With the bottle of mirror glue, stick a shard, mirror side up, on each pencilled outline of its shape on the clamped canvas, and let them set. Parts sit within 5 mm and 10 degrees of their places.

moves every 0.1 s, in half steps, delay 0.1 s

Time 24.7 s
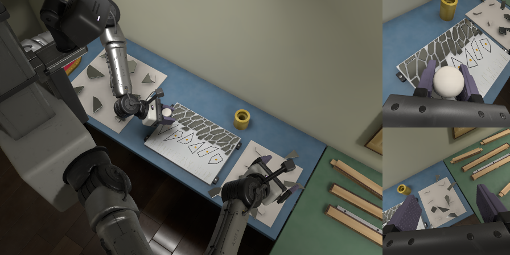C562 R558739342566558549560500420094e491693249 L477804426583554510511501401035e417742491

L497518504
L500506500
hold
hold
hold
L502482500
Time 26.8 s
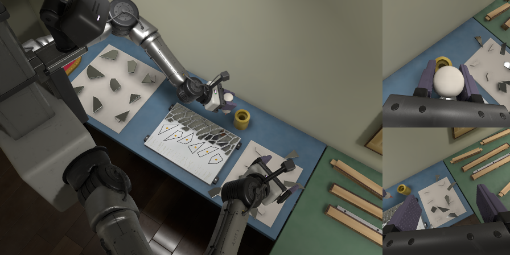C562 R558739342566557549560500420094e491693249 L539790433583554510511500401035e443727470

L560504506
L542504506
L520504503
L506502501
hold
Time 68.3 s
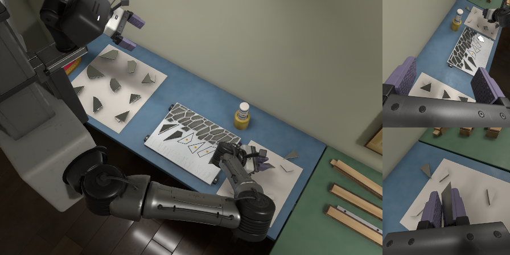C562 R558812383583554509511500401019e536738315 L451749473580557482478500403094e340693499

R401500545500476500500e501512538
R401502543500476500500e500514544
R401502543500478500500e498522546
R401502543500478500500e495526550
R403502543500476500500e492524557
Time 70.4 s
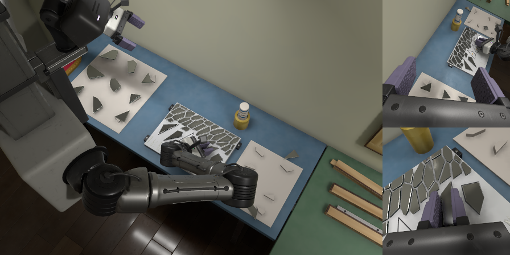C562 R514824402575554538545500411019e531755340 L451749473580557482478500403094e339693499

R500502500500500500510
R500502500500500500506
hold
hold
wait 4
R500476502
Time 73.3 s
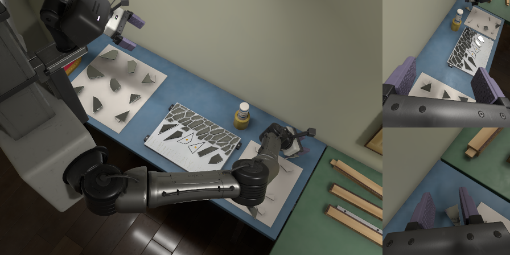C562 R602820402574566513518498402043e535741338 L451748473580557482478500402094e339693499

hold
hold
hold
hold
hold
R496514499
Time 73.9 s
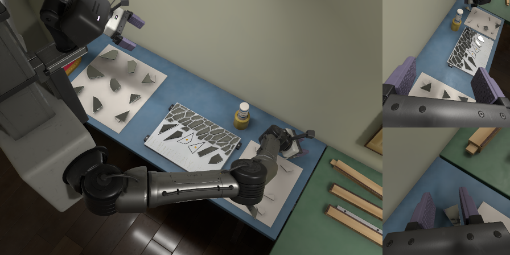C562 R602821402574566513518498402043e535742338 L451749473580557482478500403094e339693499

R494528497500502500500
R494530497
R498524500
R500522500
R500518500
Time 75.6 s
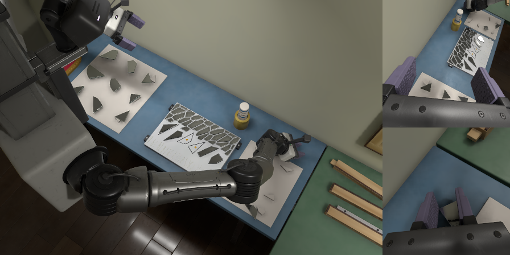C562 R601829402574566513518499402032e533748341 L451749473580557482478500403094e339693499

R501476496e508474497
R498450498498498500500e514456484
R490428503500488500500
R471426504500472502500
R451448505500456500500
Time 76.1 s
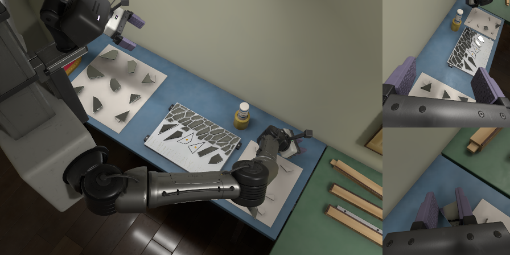C562 R598816402573566520527498404032e537737333 L451748473580557482478500403094e340693499

R436476507502442500500
R428494508502436500500
R426500508502436500500
R426500508504436501500
R426500508504436501500
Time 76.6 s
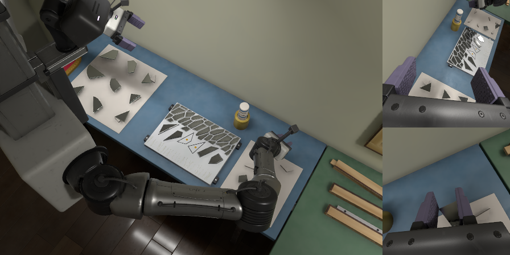C562 R579813403551565556574499433032e537732316 L451749473580557482478500403094e339693499

R425502506502434500500
R425502504502434500500
R423500504502436500500
R423502502502436500500
R423502502502436500500
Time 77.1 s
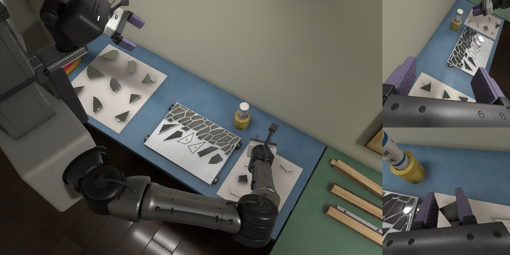C562 R558813404510564577599500487032e536731309 L451749473580557482478500403094e339693499

R423502502502436500500
R423500500500436500500
R423500500500436502500
R425500500500436502500
R425502500502436502500e505498537
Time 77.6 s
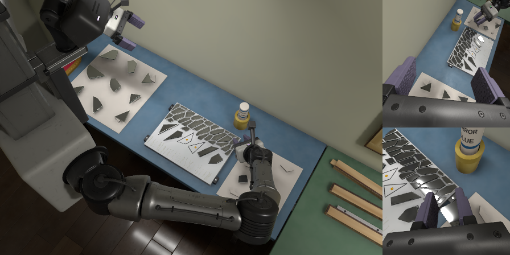C562 R538813404464563569589500545032e537731313 L451749473580557482478500403094e340693499

R425500500502436502500e505504541
R427498500500436500500e503508541
R428500498500436500500e502508547
R428502496500438502500e501504553
R428502494500438502500e500502559
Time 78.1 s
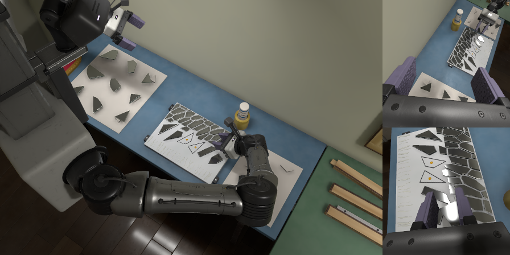C562 R518813404431562537548500588032e538732325 L451749473580557482478500403094e340693499

R430500495502438502500e498508558
R432500495502438502500e495516554
R432502495500438502500
R436510495500438500500
R444520496500444500500
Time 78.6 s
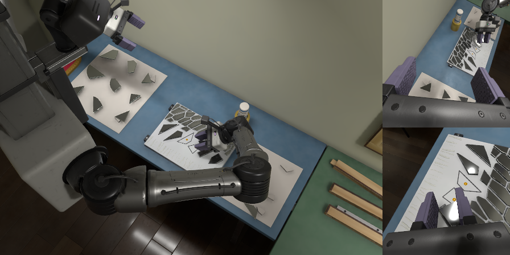C562 R499814402421561492490500600032e536735342 L451749473580557482478500403094e340693499

R464532497500464502500
R484538498500484502500
R496524497
R500508500
hold
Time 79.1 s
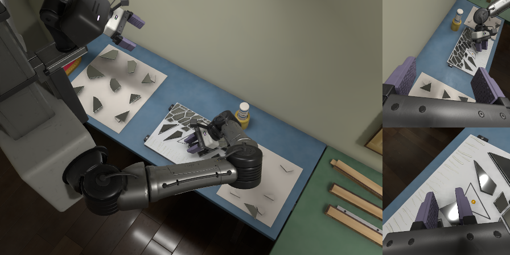C562 R494820401423560479473500596032e534740349 L451749473580557482478500403094e340693499

hold
R500510500500504498500
R500520502500506498500e498508502
R500520500500504500500e497510506
R500516500e497508506
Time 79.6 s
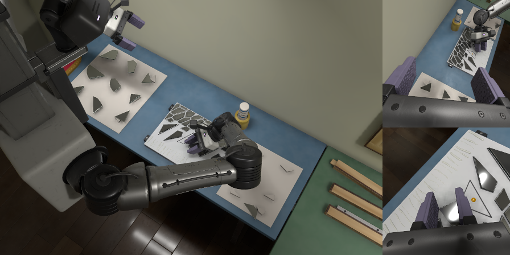C562 R494823402423561481476500597032e533741349 L451749473580557482478500403094e339693499

R500508500
hold
hold
R500502502500500500510
R500502502500500500506
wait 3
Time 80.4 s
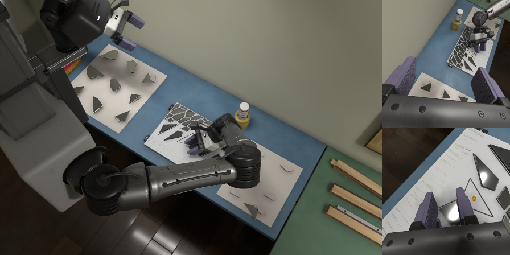C562 R494824402423560481476500597042e533742350 L451749473580557482478500403094e339693499

hold
hold
hold
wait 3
R500476498
R505452495500504500497
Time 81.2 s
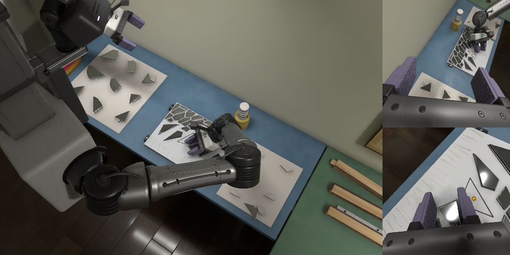C562 R494824402423560481476500597038e533741349 L451749473580557482478500403094e339693499

R525444477500518498500
R544452456498532498500
R561472438499542496500
R570492431499548496500e507492376
R572500429497550495500e497496374
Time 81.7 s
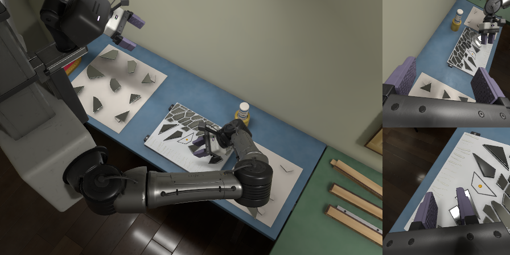C562 R505813391422563501502501600035e538733324 L451749473580557482478500403094e339693499

R572502429497550495500e489494386
R574500429499550496500e483490391
R576500430499550494500e478488398
R576502428497550494500e474490408
R576502428497550495500e469492413
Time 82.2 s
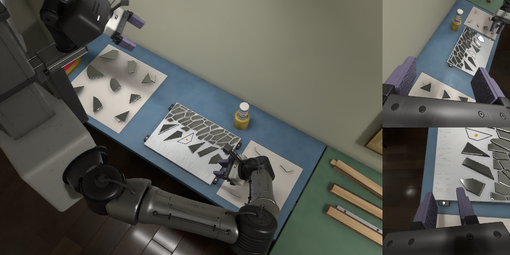C562 R525813372434567535548502588035e533730294 L451749473580557482478500403094e339693499

R576502428499550496500e468494423
R576502430499548494500
R572512433497546494500
R562522442499540496500
R539532465500526498500
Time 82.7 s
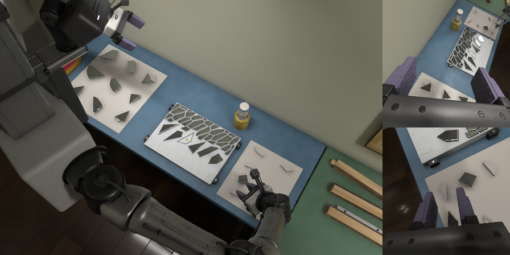C562 R546815353459570558582500558035e525729278 L451749473580557482478500403094e339693499

R516538486
R502526500
hold
R500500498498500500500
hold
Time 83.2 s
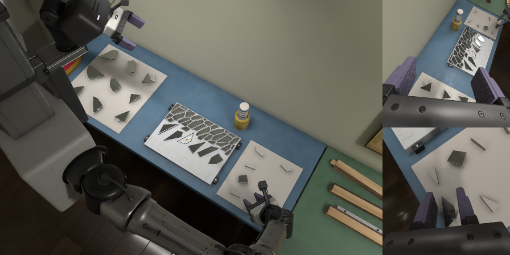C562 R549821350464570561586500551035e525732279 L451749473580557482478500403094e340693499

hold
R498518500
R498536500
R498538500
R498530500
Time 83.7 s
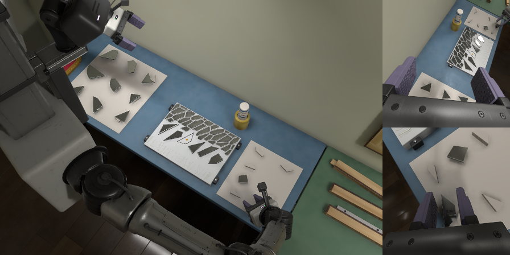C562 R549826350463570561586500551035e526735281 L451749473580557482478500403094e340693499

R500516500
hold
hold
R500500498500500500484
hold
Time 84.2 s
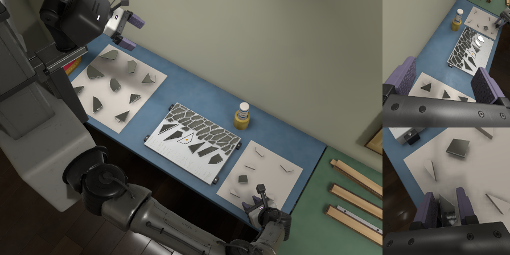C562 R549828350464570561586500551035e527736282 L451749473580557482478500403094e340693499

hold
hold
hold
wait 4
Re495508493
Re490516486
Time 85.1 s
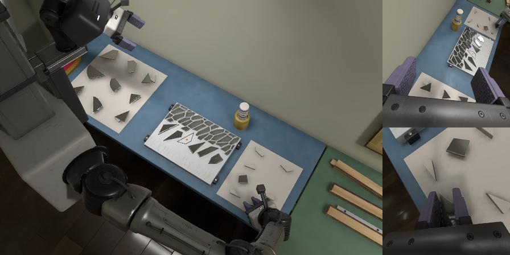C562 R549828350464570561586500551024e526737281 L451749473580557482478500403094e339693499

Re488520484
Re486520484
Re484520484
Re487518488
Re487518488
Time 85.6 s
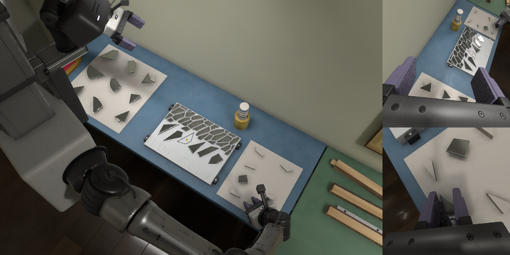C562 R549828349464571561586500551024e523742278 L451749473580557482478500403094e340693499

Re487518488
Re485520488
Re487520490
Re485522490
Re487522492
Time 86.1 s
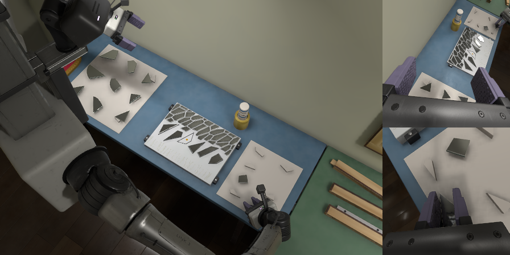C562 R549828349464571561586500551024e519748275 L451749473580557482478500403094e340693499

Re487520492
Re485522492
Re483526492
R500500502e483528494
Re481528493
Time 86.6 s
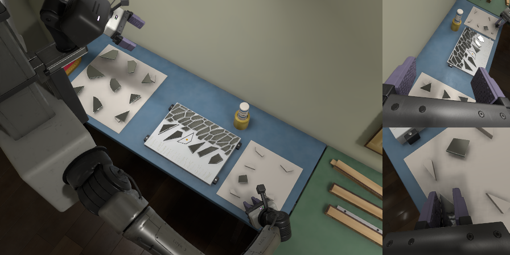C562 R549828349464571561586500551024e515754273 L451749473580557482478500403094e339693499

Re480530495
Re478532495
Re476536497
Re476538501
Re473540502
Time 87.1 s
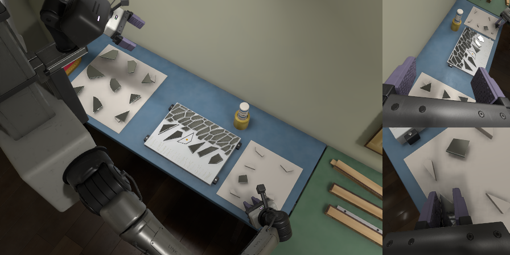C562 R549828350464571561586500551024e509764272 L451749473580557482478500403094e340693499

Re473542504
Re471548508
Re468550512
R500484500e477530505
R500460500
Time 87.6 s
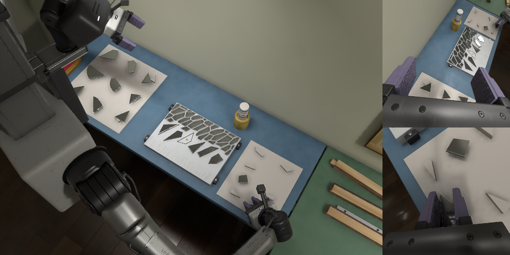C562 R549827350464570561586500551024e502775274 L451749473580557482478500403094e340693499

R492438511500508498500
R480428530500520500500
R460446553500532500500
R446476573500546500500
R438494584502554500500e469518488
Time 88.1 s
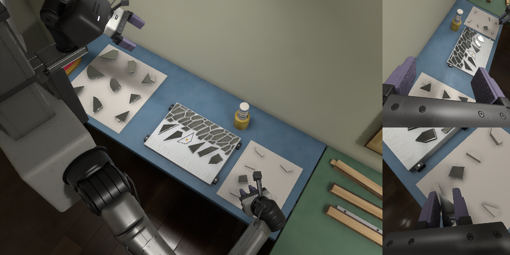C562 R541814360480572567596500529024e500769266 L451749473580557482478500403094e340693499

R436500586502556500500e469538504
R436500586502556500500e463560521
R436498584502556500500e447588545
R438500584502556500500e428612573
R438502582502556500500e412622597 Le498506502
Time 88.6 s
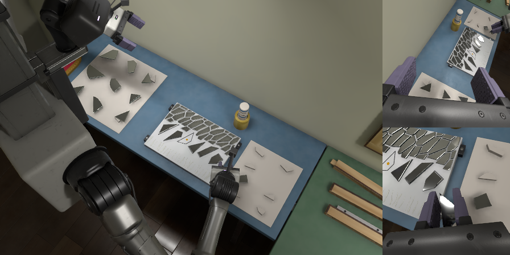C562 R524813383516571569598500478024e487789275 L451749473580557482478500402094e340693499

R439500580500556500500e399616617
R453498562500546500500e418582602
R480496532500524500500e458536555
hold
hold
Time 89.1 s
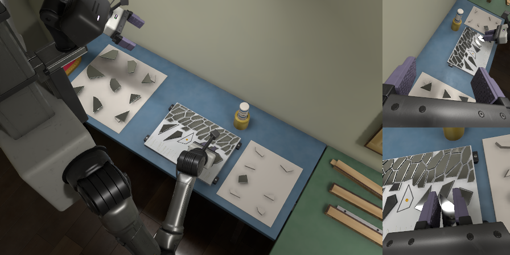C562 R514813396536570561586500449024e470806295 L451748473580557482478500403094e339694499

hold
R498502502
hold
R500496500
R500480500
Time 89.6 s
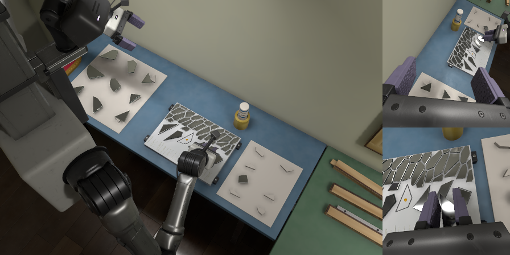C562 R514813396536571561586500449024e471806295 L451749473580557482478500403094e339694499

R500464500
R500460500
R500466500
R500480500
hold
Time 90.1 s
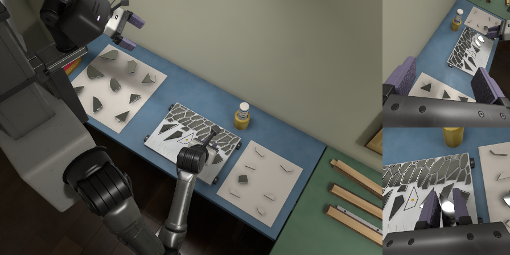C562 R514805396536571561586500449024e474806297 L451749473580557482478500403094e339694499

hold
hold
Re487508508
Re467518522
Re453524532
Re449522535
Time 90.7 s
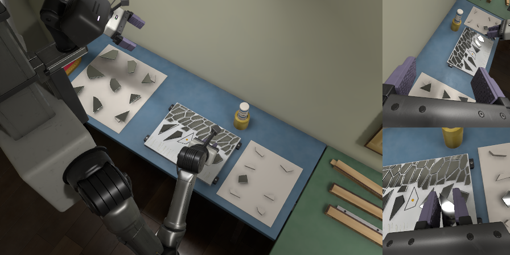C562 R514804396536570561586500449024e468809301 L451749473580557482478500403094e339694499

Re448520537
R499500504502498498500e455516532
R492502513506494499500e472510516
R483500524512488500500
R475498535520482499500
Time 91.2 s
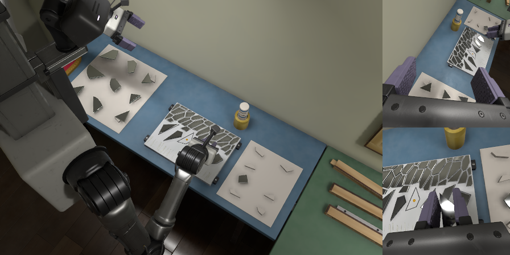C562 R513805398534568565588502452024e459812307 L451749473580557482478500403094e339694499

R470498540527478498500
R466494542527476496500
R466490540527476496500
R467488538529476498500
R465484536529476498500
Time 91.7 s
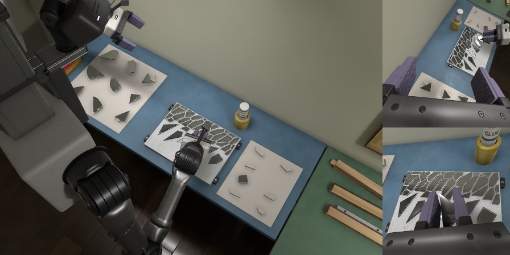C562 R504803409520549585596508473024e458812303 L451749473580557482478500403094e339694499

R465482534529478496500
R468478530531480496500
R468474528531482496500
R468472526531482496500
R470468524533484496500
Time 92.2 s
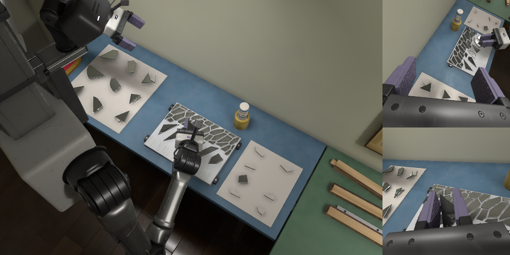C562 R495797417503523597599509494024e463810300 L451749473580557482478500403094e339694499

R475464519535486497500
R478462515535490497500
R482462514534494499500
R488464511532496500500
R495466507530500500500
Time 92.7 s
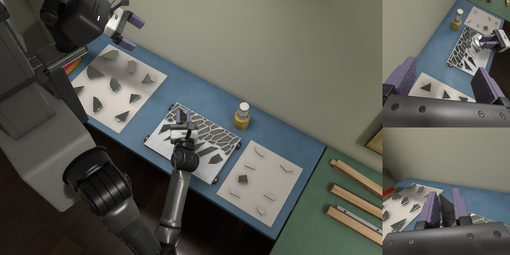C562 R488787422494491599600506507024e474806298 L451749473580557482478500403094e339694499

R501464504530504500500
R501462504534510503500
R510464501534516505500
R523470497529522506500
R531478494521526507500
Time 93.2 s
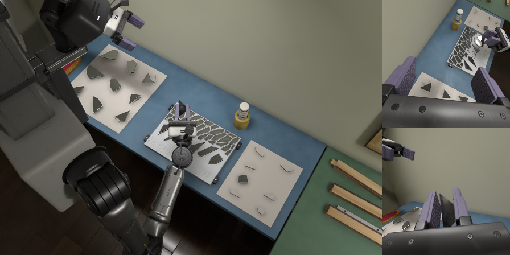C562 R490778423503463593600507500024e450814311 L451749473580557482478500402094e339694499

R535488495515530510500
R537500493508532513500
R537510493502532514500
R535518495496532516500
R533524496490530517500
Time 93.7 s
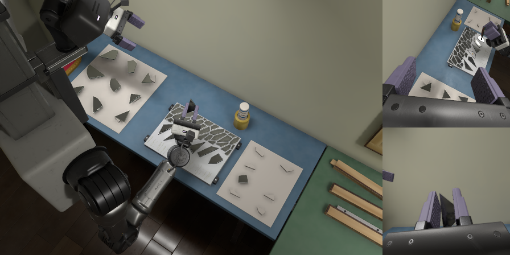C562 R500777421533457584594519473024e433814321 L451749473580557482478500403094e339694499

R530530500485526518500
R526534500481524518500
R520538499477522517500e604498435
R517542496476522517500e602492445
R510544497473518519500e579490468
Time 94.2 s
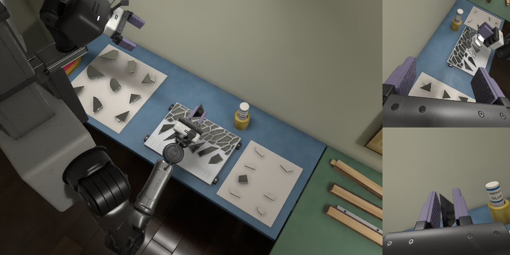C562 R507786421558478578581526448024e450814311 L451749473580557482478500403094e339694499

R506546501473516519500e554492485
R502546500471514518500e539494497
R500544498471512520500e528496504
R496542497469510520500
R492540499469510518500
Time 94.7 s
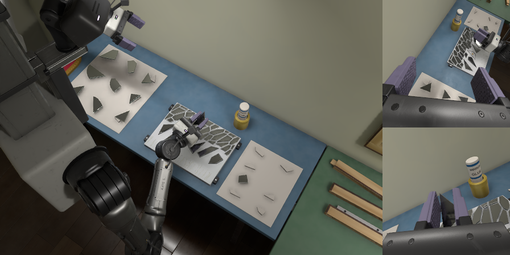C562 R508798420569509571568523431024e461812310 L451749473580557482478500403094e339694499

R488538498471508518500
R486536496471508520500
R485534494471508520500
R483532494471508520500
R481528491471506520500
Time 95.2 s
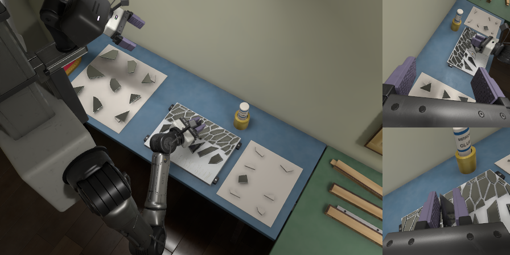C562 R504809419570540559559513421024e461813315 L451749473580557482478500403094e339694499

R479524491471506520500
R477522489471508522500e500502532
R475520489473508523500e502502533
R481520491477504517500e497502524
R487524492485502510500
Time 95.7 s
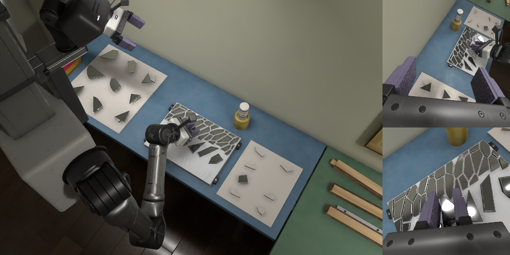C562 R498815416563566541552502415024e461814322 L451749473580557482478500403094e339694499

R495526495493502505500
R498528498498502502500
R500518500
hold
R500500500
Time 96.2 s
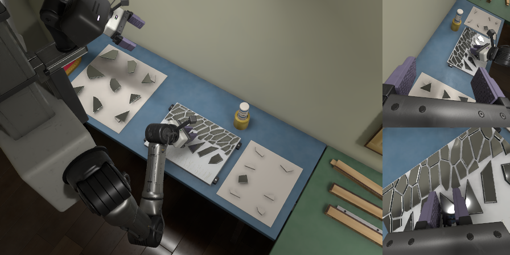C562 R497821416561570536551500414024e459814322 L451749473580557482478500403094e339694499

hold
R500502500
R500508500
R498518500
R498520502500498500500
R498516502
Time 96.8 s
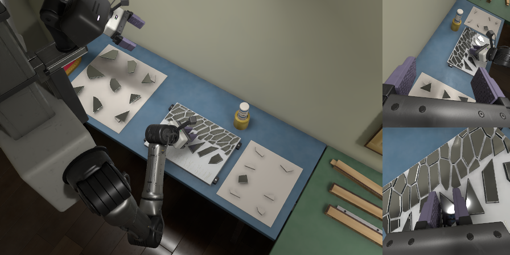C562 R497823416561570536552500414024e459814321 L451749473580557482478500403094e339694499

R500508500
hold
hold
R500502500500500500510
R500502500500500500506
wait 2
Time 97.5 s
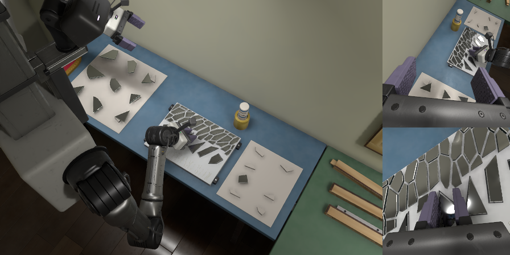C562 R497825416561570537552500415025e459814321 L451749473580557482478500403094e339694499

hold
hold
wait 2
R500476500500500500540
R500448500500500500540
R505424497500500500540
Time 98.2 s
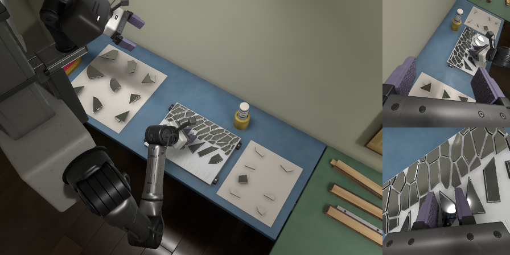C562 R497819416561570537552500415030e460814322 L451749473580557482478500403094e339694499

R507410491500500500540e512498528
R511402481500500500540e516498530
R511402475500500500540
R514404472500502500539
R516410472
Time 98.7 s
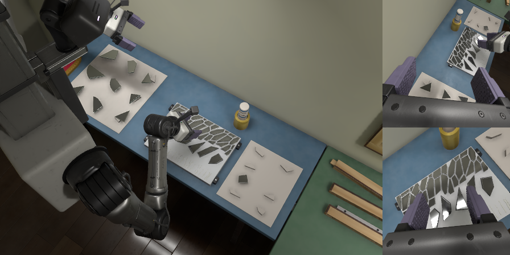C562 R499794410561570537552500415073e466813330 L451749473580557482478500403094e339694499

R511430477e526490534
R508454485e517492526
R503478492e510496514
R502492498e503498505
hold
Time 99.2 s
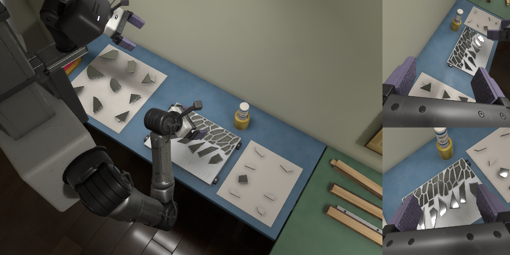C562 R501782407561571537552500414094e471811336 L451749473580557482478500403094e339694499

hold
hold
hold
hold
hold
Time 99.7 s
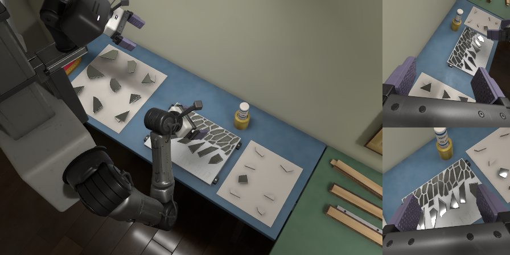C562 R501782407561571537552500414094e471811336 L451749473580557482478500403094e339694499

hold
hold
hold
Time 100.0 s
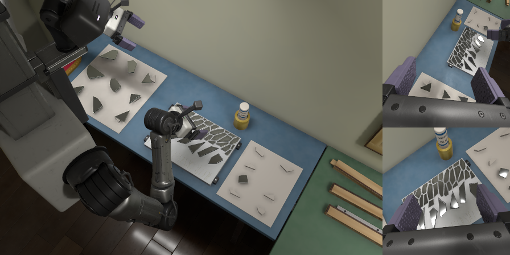C562 R501782407561571537552500414094e471811336 L451749473580557482478500403094e339694499

hold
hold
hold
hold
hold
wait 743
done
